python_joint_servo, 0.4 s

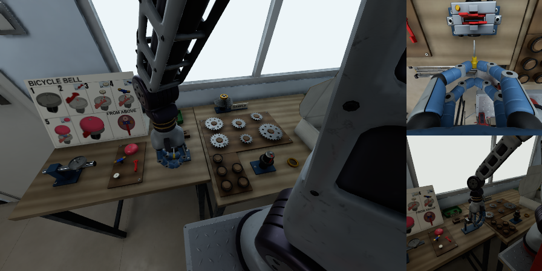R joints -36 10 132 6 43 121, 581 224 102, -11 1 -99, 1 -100 -1, 6, tips 19 -10 146, 18 12 146, -18 5 145, -18 -5 145. Torso joints 342. Base. Camera 312 174 504, 67 -13 -73, -20 -98 0
arm.servo_j([-0.630, 0.176, 2.304, 0.104, 0.746, 2.114])
arm.gripper.move(0.006)
arm.move_thumb(0.019, -0.010, 0.146)
arm.move_index(0.018, 0.012, 0.146)
arm.move_middle(-0.018, 0.005, 0.145)
arm.move_ring(-0.018, -0.005, 0.145)
torso.move(0.342)
base.move(0.000, 0.000, 0.000)

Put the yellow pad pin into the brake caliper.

arm.servo_j([-0.616, 0.188, 2.283, 0.100, 0.768, 2.104])
arm.gripper.move(0.000)
arm.move_thumb(0.019, 0.009, 0.135)
arm.move_index(0.018, -0.017, 0.130)
arm.move_middle(-0.018, -0.020, 0.130)
arm.move_ring(-0.018, 0.020, 0.130)
